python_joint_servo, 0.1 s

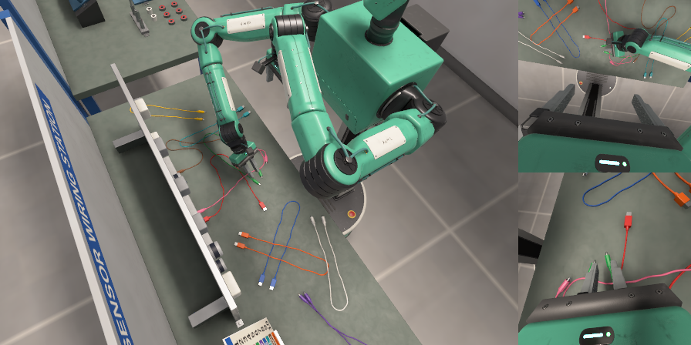R joints 75 36 -117 107 95 -33 -50, 428 -46 58, -18 54 -82, 94 33 0, 24. L joints 108 10 -75 116 -66 98 -70, 344 -49 492, 0 0 -100, 0 -100 0, 110. Torso joints 714. Base. Camera 753 498 1216, -26 -40 -88, -87 49 3
right.servo_j([1.309, 0.624, -2.041, 1.863, 1.650, -0.577, -0.867])
right.gripper.move(0.024)
left.servo_j([1.888, 0.176, -1.306, 2.022, -1.148, 1.710, -1.223])
left.gripper.move(0.110)
torso.move(0.714)
base.move(0.000, 0.000, 0.000)

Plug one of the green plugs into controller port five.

right.servo_j([1.292, 0.605, -2.009, 1.823, 1.735, -0.635, -1.004])
